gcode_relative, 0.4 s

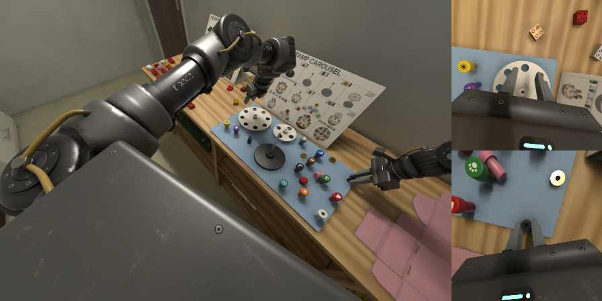R 592 -267 32, -5 37 -93, 99 13 0, 19. L 710 278 110, 14 35 -93, 92 -38 0, 36. Camera 110 38 597, 47 30 -83, 54 -84 0

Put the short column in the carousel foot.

T1 G91 G1 X-7.5 Y35.8 Z56.2 A0.0 B0.0 C-4.9 S14.2
